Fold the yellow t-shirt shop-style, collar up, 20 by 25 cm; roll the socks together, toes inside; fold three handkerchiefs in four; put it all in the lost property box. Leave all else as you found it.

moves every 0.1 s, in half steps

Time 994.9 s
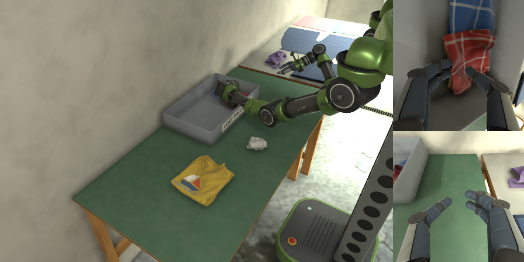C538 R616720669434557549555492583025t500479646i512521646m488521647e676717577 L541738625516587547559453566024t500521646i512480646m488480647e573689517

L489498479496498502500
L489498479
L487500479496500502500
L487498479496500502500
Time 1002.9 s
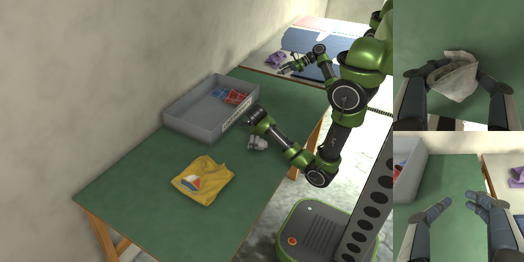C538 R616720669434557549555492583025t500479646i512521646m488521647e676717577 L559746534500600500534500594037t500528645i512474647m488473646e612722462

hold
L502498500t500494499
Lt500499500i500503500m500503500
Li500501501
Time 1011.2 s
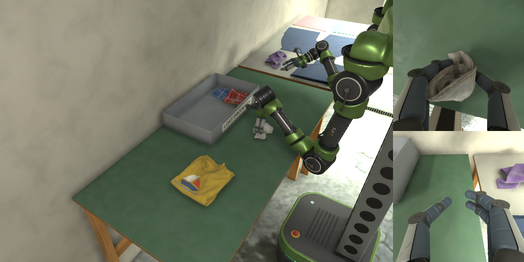C538 R624720681434557549556492583025t500479646i512521646m488521647e683717588 L566734550494600498535504594025t500522645i512481646m488479647e614721479

hold
B500499500
B500498500
B500496500
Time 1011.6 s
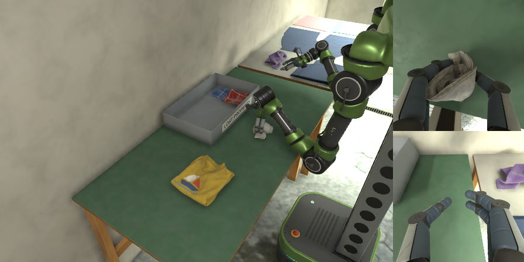C538 R624720681434557549555492583025t500479646i512521646m488521647e683717589 L566735550494600498535504594025t500522645i512481646m488479647e615721479

B500495500
B500493500
B500492500
B501490500
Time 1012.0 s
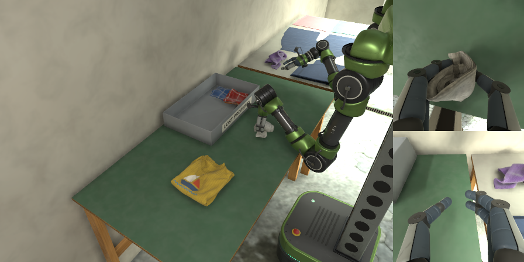C538 R626720684434557549556492583025t500479646i512521646m488521647e685717591 L568735553494600498535504594025t500522645i512481646m488479647e616721481

B501490500
B501489501
B500489501
B500489500
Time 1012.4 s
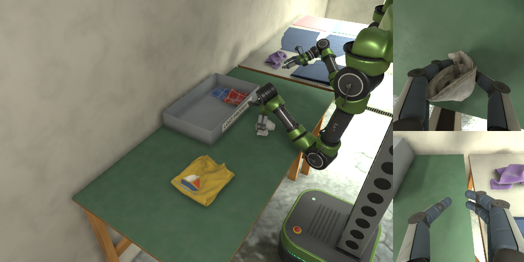C538 R627720687434557549555492583025t500479646i512521646m488521647e687717594 L570735556494600498534504594025t500522645i512481646m488479647e618721485

B501490499
B501490500
B501491500
B500492500
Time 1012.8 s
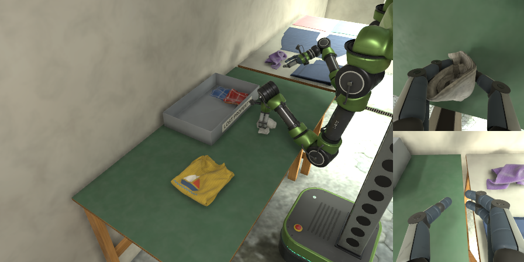C538 R630720691434557549555492583025t500479646i512521646m488521647e689717598 L573735560494600498535504594025t500522645i512481646m488479647e621721489

B500493500
B500494500
B500496500
B500497500
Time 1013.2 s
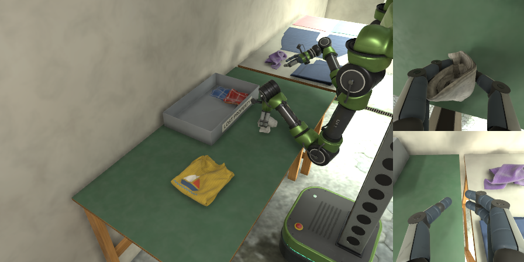C538 R631720693434557549555492583025t500479646i512521646m488521647e691717600 L574734561494600498535504594025t500522645i512481646m488479647e622721491

hold
hold
B500498500
B501496500
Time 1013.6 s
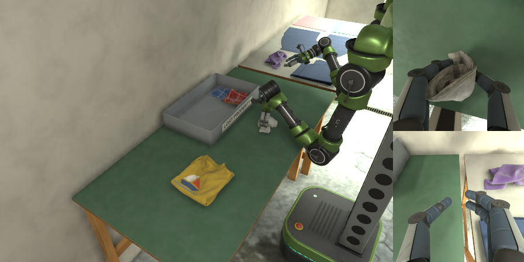C538 R631720693434557549555492583025t500479646i512521646m488521647e691717600 L574735562494600498535504594025t500522645i512481646m488479647e622721491

B501494500
B501493500
B500491500
B500490500
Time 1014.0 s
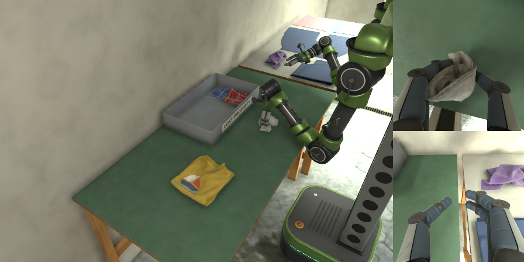C538 R633720696434557549555492583025t500479646i512521646m488521647e693717603 L576735565494600498535504594025t500522645i512481646m488479647e624721494

B500489500
B501489500
B501489500
B501490500
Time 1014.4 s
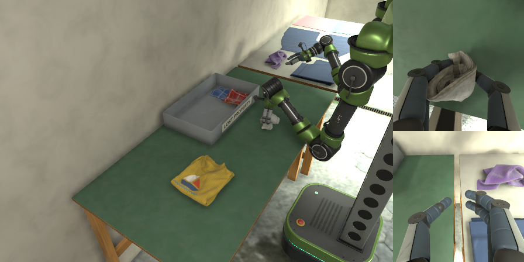C538 R636720700434557549555492583025t500479646i512521646m488521647e695717607 L578735569494600498535504594025t500522645i512481646m488479647e626721497

B500490500
B500491500
B500491500
B501492500
